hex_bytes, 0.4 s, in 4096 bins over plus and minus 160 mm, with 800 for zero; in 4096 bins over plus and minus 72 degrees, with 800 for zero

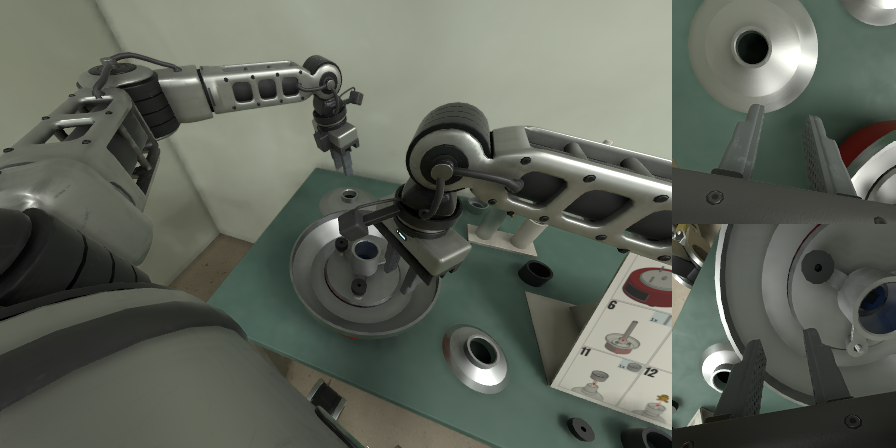R 98 301 188, 0 100 1, -46 -1 89, 31. L 19 302 509, 22 96 14, 55 0 -83, 32. Base. Head 35 45. Camera 494, 0 71 71, 100 0 0

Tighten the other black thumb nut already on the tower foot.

8C58E484880180831BB7A92763A85996484E359B5C800800800800800
